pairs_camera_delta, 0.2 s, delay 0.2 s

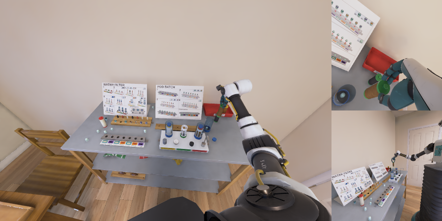R 403 -39 776, 1 77 64, 23 -62 75, 27, tips 15 26 124, 24 68 125, 7 67 125, -10 42 56, -22 42 51. Base. Head -22 40. Camera 723, 0 -76 -64

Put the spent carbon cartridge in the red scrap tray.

position x=+1 y=+0 z=+0 grip=-15 thumb thumb_x=+2 thumb_y=+18 thumb_z=-5 index index_x=-2 index_y=-10 index_z=-3 middle middle_x=+0 middle_y=-8 middle_z=-3 ring ring_x=+0 ring_y=+0 ring_z=+0 little little_x=+0 little_y=+0 little_z=+0 | base forward=-13 left=-49 turn_left=+2.7 | head pan=-0.1 tilt=+0.0
